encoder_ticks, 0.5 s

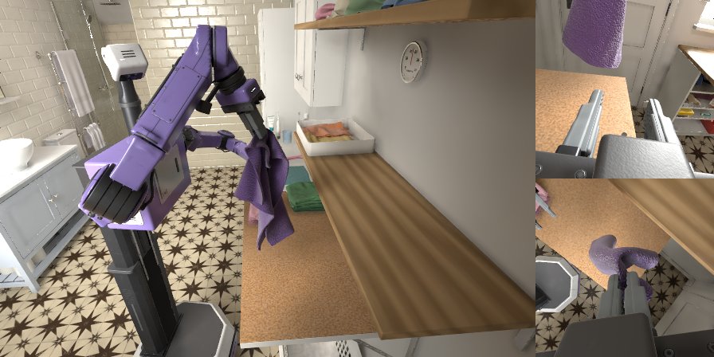R joints 125 42 108 84 -21 -137 41, 490 -186 1434, 36 23 -90, 84 -50 21, 7. L joints 48 63 116 115 135 46 84, 443 59 1086, 4 -98 -18, -100 -4 0, 46. Torso joints 837. Base. Camera 597 -817 1647, -12 87 -47, 99 12 -3
3466,2531,3274,3000,1807,490,2510,7,2593,2770,3364,3358,3586,2573,3008,46,837,0,0,2048

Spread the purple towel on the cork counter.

3465,2531,3275,2999,1808,489,2509,6,2593,2770,3364,3358,3586,2573,3008,46,837,0,0,2048
